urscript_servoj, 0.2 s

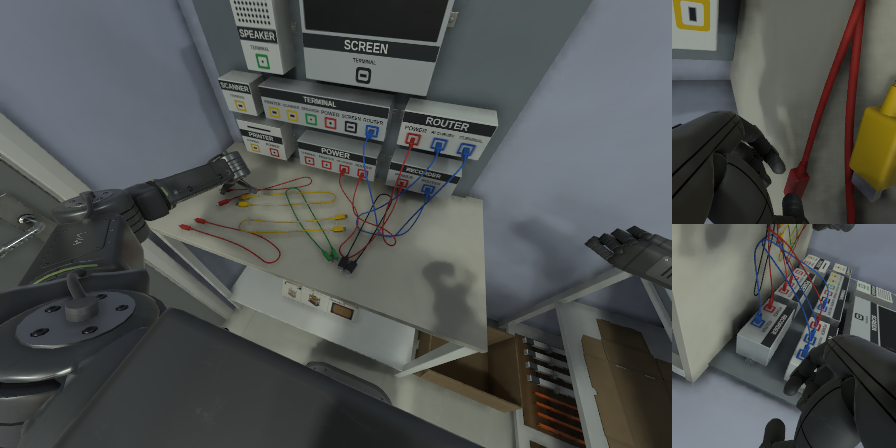R joints -18 65 26 118 99 -40 -103, 502 -359 1056, 90 -8 -42, 9 100 0, 13, tips 15 22 90, 15 57 91, 6 36 62, -8 34 55, -18 33 50. L joints 52 63 -67 73 26 -69 34, 522 587 860, -32 57 -76, -91 -39 9, 11, tips 15 -23 90, 14 -56 92, 5 -36 62, -8 -35 54, -18 -34 48. Torso joints 731. Base. Head 21 52. Camera 123 26 1394, 57 22 -79, 35 -94 0
servoj([-0.3170, 1.1417, 0.4510, 2.0616, 1.7337, -0.6924, -1.7971]) # right
rq_move(214) # right
set_thumb([0.015, 0.022, 0.090]) # right
set_index([0.015, 0.057, 0.091]) # right
set_middle([0.006, 0.036, 0.062]) # right
set_ring([-0.008, 0.034, 0.055]) # right
set_little([-0.018, 0.033, 0.050]) # right
servoj([0.8991, 1.1001, -1.1682, 1.2802, 0.4520, -1.1961, 0.5938]) # left
rq_move(221) # left
set_thumb([0.015, -0.023, 0.090]) # left
set_index([0.014, -0.056, 0.092]) # left
set_middle([0.005, -0.036, 0.062]) # left
set_ring([-0.008, -0.035, 0.054]) # left
set_little([-0.018, -0.034, 0.048]) # left
set_torso([0.731])
set_base([0.000, 0.000, 0.0000])
set_head([0.3580, 0.9080])

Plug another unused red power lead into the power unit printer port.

rq_move(213) # right
set_thumb([0.015, 0.021, 0.090]) # right
set_little([-0.018, 0.033, 0.049]) # right
servoj([0.8955, 1.1145, -1.1651, 1.3092, 0.4342, -1.1994, 0.6205]) # left
rq_move(222) # left
set_index([0.014, -0.055, 0.092]) # left
set_base([0.000, 0.000, 0.0002])
